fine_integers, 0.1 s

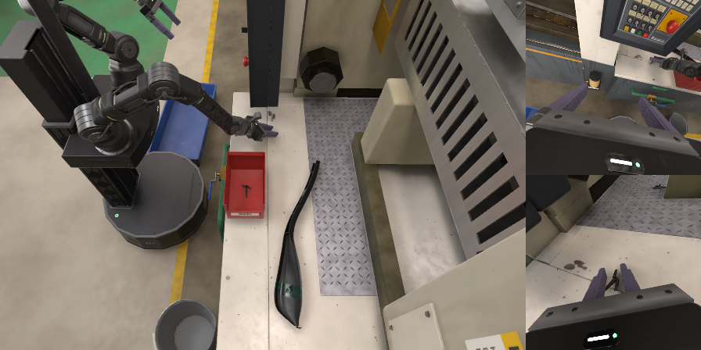R 680 6 797, 67 40 -63, 51 -86 0, 32. L 250 342 1076, 63 -13 -77, -7 -99 11, 110. Camera 627 -937 1937, 1 53 -85, 100 0 1
68046,616,79730,-25489,-7022,-12195,3169,25007,34241,107640,28368,-473,10172,11000

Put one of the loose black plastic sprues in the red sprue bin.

68223,645,79036,-25491,-7014,-12219,3169,25010,34239,107636,28365,-479,10191,11000
